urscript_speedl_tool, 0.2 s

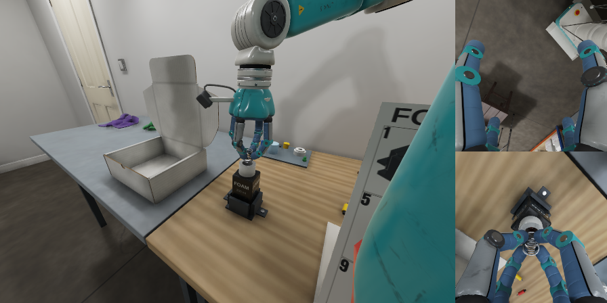R 43 141 292, -2 100 -1, 62 2 78, 16, tips 0 -14 123, 14 0 123, 0 15 124, -15 0 123. L -430 -86 -130, 0 100 0, 70 0 72, 126, tips 0 73 123, 73 0 123, 0 -73 123, -73 0 123. Base. Head -46 26. Camera 292, 0 43 90, 100 0 0

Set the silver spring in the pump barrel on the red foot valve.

speedl(in_tool([0.007, 0.001, 0.001, 0.27, 0.06, 0.00]), a=5) # right
rq_move(254) # right
set_thumb([0.000, 0.000, 0.000]) # right
set_index([0.000, 0.000, 0.000]) # right
set_middle([0.000, 0.000, 0.000]) # right
set_ring([0.000, 0.000, 0.000]) # right
speedl(in_tool([0.000, 0.000, 0.000, 0.00, 0.00, 0.00]), a=5) # left
rq_move(0) # left
set_thumb([0.000, 0.000, 0.000]) # left
set_index([0.000, 0.000, 0.000]) # left
set_middle([0.000, 0.000, 0.000]) # left
set_ring([0.000, 0.000, 0.000]) # left
set_base([0.000, 0.000, 0.00])
set_head([0.00, 0.00])
